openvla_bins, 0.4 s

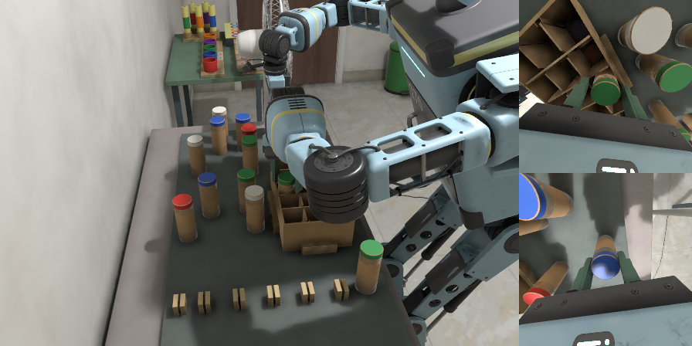R 48 -204 1390, 2 81 58, -9 -58 81, 43. L 67 20 1067, 3 81 58, -77 -35 53, 58. Base. Camera 752, -3 -81 -58

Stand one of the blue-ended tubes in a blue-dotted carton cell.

128 93 98 128 119 122 88 124 103 110 128 128 128 134 128 128 128
